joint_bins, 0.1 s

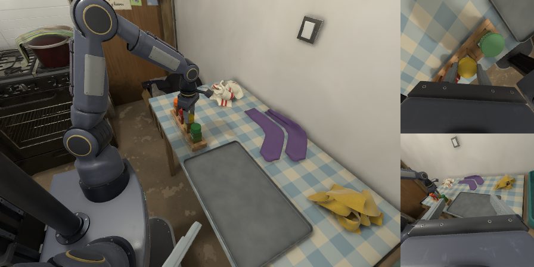R joints 32 -27 -13 125 57 75 86, 319 -265 1166, 71 64 -28, 60 -76 -24, 110. L joints -16 22 -34 103 -9 53 125, 427 323 927, 0 0 -100, -70 -72 0, 43. Torso joints 482. Base. Camera 264 -300 1453, 23 67 -70, 95 -32 1

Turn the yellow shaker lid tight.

128 128 128 128 128 128 128 255 130 128 131 128 127 128 117 77 128 128 128 128
